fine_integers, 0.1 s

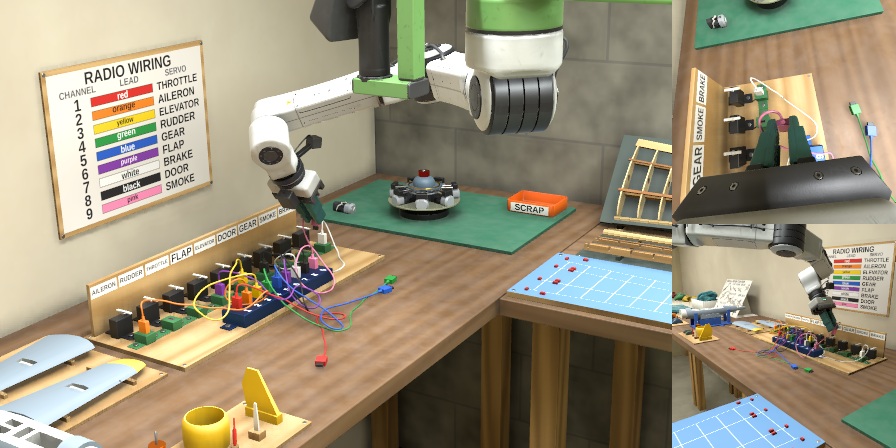R 874 -177 128, 5 -59 -80, -100 -9 1, 17. Base. Camera -406 1360 756, 59 -74 -31, -79 -61 -3
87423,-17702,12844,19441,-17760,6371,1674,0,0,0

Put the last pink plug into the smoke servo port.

91158,-19014,10639,17944,-16733,7987,0,-2,0,1
